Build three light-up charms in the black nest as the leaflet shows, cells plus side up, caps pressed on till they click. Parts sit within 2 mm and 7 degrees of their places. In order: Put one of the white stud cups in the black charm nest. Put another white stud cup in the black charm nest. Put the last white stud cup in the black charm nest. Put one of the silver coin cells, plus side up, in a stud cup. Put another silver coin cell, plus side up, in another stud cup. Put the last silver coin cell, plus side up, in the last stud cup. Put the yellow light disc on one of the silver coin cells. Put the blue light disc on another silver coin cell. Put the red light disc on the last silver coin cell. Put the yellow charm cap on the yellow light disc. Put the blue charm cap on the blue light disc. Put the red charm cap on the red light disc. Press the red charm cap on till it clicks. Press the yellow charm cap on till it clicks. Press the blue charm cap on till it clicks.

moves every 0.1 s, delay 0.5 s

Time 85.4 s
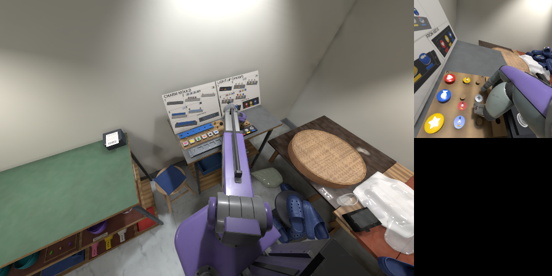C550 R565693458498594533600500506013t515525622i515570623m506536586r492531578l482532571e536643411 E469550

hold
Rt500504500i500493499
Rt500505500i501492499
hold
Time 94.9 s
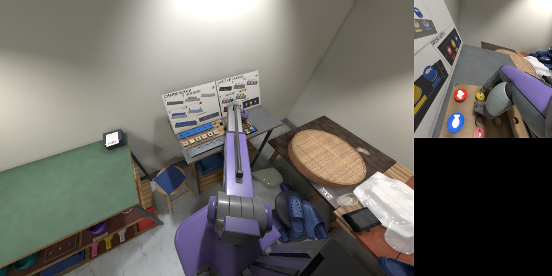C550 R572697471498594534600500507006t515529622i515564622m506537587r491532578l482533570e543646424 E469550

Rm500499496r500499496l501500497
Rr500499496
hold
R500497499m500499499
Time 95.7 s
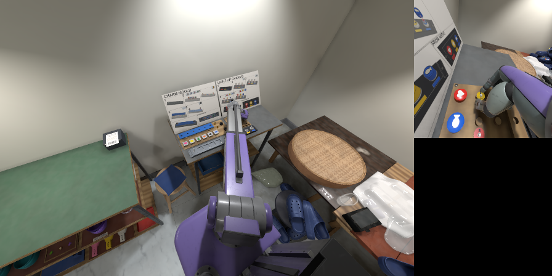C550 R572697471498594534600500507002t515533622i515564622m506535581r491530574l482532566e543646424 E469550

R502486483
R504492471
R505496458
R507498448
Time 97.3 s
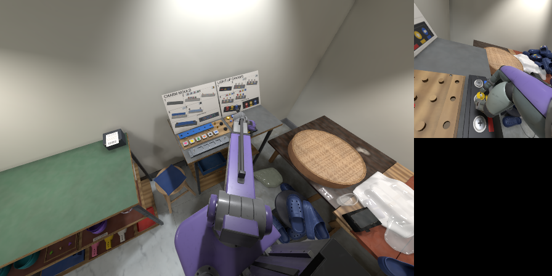C550 R577691434498594535600500507002t515533622i515564622m506534581r491530573l482531565e546640387 E469550

R500503500
R499504500
R499504500t501504499i500497500
hold
R500501499t501503499i500498500
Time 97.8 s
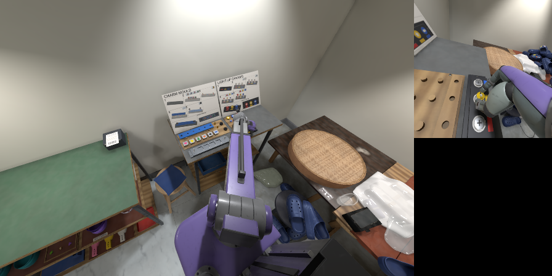C550 R577691434498594535600500507002t515533622i515564622m506534581r491530573l482531565e546641387 E469550

Rt500501500i500499500r500500499
Rt500499500i500500499r500500499l499500500
Ri500501500r499500500l499500500
R500500500t500499500r499500500l501500500
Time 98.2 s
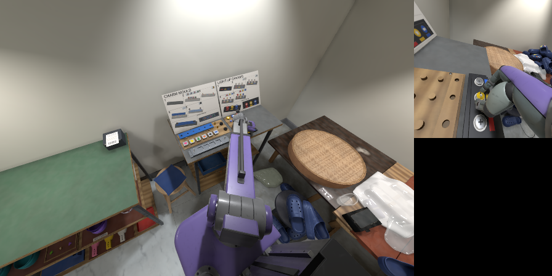C550 R577693434498594534600500507002t515533622i515565623m506534581r491530573l482531565e546642387 E469550

Rt500499500i500502500r500500501l501500500
Rt500497500i500503500r501500500
hold
Rt500494500i500504500m500501503r500501502l500501502
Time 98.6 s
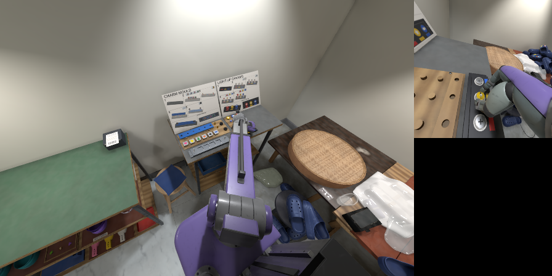C550 R577693434498594535600500507003t515532622i515565622m506534581r492530573l482531565e546642387 E469550

Rt500495500r500501503
Rm500501503l500501502
Rm500501503r500501502l500500504
Rm500501503r500500502l500500504
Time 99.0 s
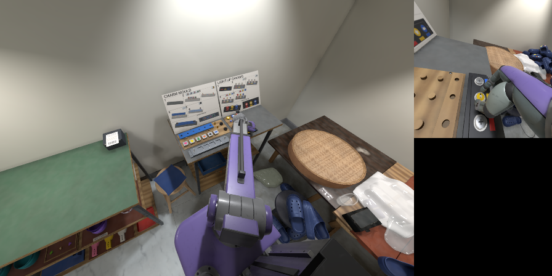C550 R577693434498594535600500507006t515530622i515567622m506534581r492530573l482531565e546642387 E469550

hold
hold
R500498499
R500496500
R499494500
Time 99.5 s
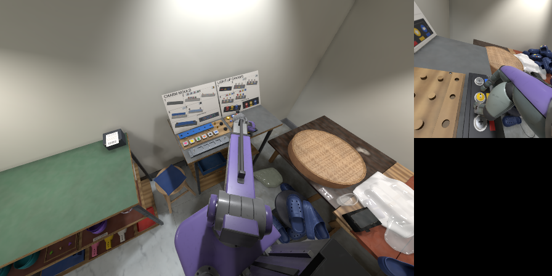C550 R577693434498594535600500507013t515525622i516571622m507535585r492531577l482532568e546642387 E469550

R497492503
R491492508
R484494516
R474497526
R466499534
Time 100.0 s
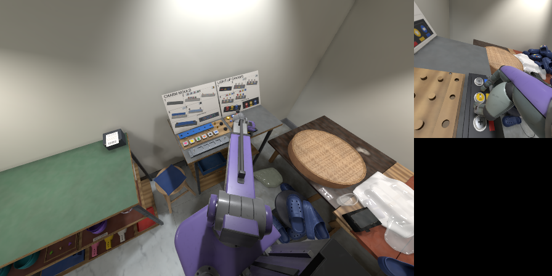C550 R577693434498594535600500507014t515525622i515571622m507536586r492531578l482532570e546642387 E469550

R460499540
R459499541
R461500538500500501500
R467502532
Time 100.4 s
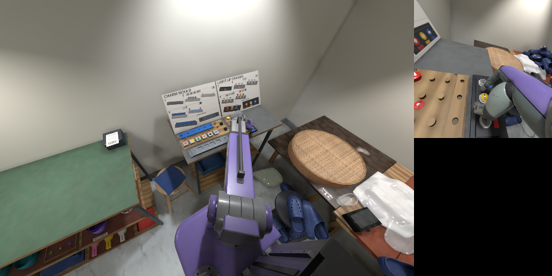C550 R573690438498594534600500507014t515525622i515571622m507536586r492531578l482532570e544640390 E469550

R477504522
R485506514
R493505507
R498503502500500500500
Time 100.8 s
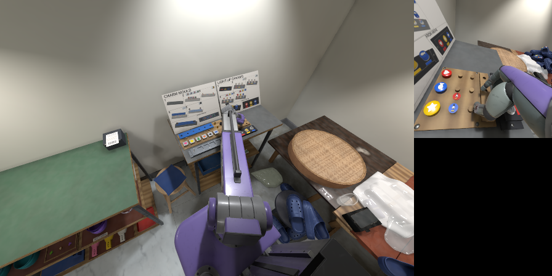C550 R559690453498594534600500507014t515525622i515571622m507536586r492531578l482532570e533640404 E469550

hold
hold
hold
R500503499
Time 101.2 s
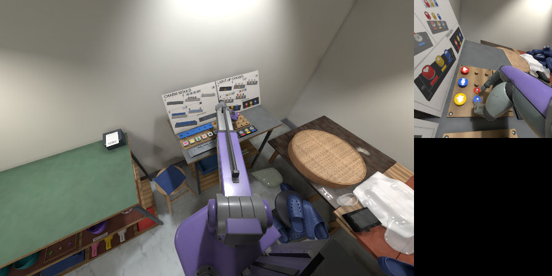C550 R550692461498594534600500507014t515525622i515571622m507536586r492531578l482532570e524642413 E469550

R500507499
R500509499
R501508499
R501506499
hold
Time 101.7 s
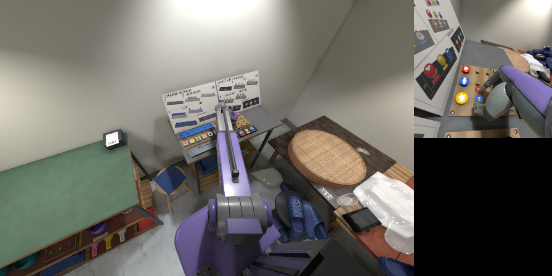C550 R550693461498594534600500507014t515525622i515571622m507536586r492531578l482532570e524642414 E469550

R500501500
hold
hold
hold
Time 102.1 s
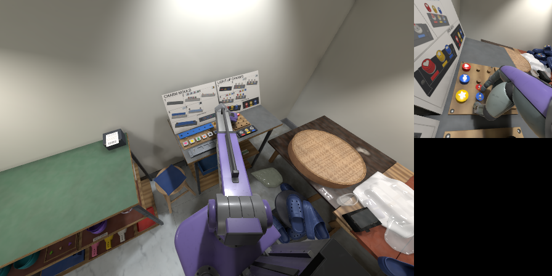C550 R550696461498594534600500507014t515525622i515571622m507536586r492531578l482532570e524645414 E469550

hold
R500498499t500502500i499502501
Rt500505500i499499501
Rt500505500
Rt500505500i500494500
Rt500505500i501492499
Rt500504500i501493499
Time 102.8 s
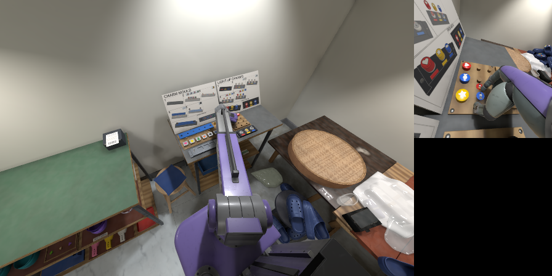C550 R550697461498594534600500507014t515525622i515571622m507536586r492531578l482532570e524646414 E469550

Rt500504500
Rt500502499i500501500
Rt501503498i500500501m500499498r500500497l501500499
Rm500499496r500499496l501500497
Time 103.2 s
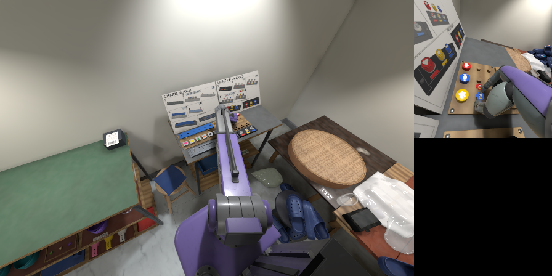C550 R550697461498594534600500507007t515530622i515568623m507536586r492531578l482532570e524646414 E469550

Ri500498500
Rt500501500i501497499m500499497r500499496l501500497
Ri500496499m500499498
Rm500499498r500500497
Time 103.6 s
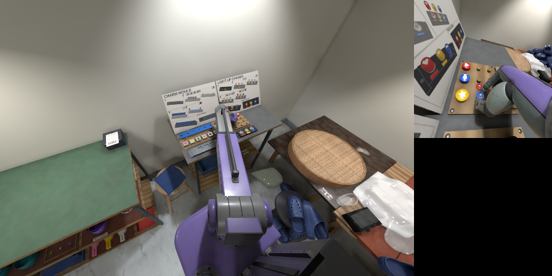C550 R550697461498594534600500507003t515533622i515566622m507536586r492531578l482532570e524646414 E469550

R500498499t500503500i500498500
R500495499
R500490499
R501485499
